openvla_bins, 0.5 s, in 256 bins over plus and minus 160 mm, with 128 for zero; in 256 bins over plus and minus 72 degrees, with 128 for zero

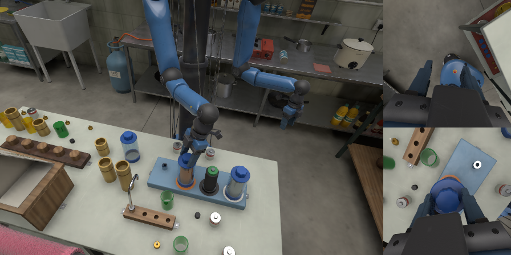R -17 123 878, -33 76 56, -45 -65 61, 54. L 505 -14 1155, -1 76 65, -85 34 -41, 56. Base. Camera 925, 6 -71 -70

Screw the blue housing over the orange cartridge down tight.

127 127 128 146 128 94 146 128 128 128 128 128 128 151 128 128 128
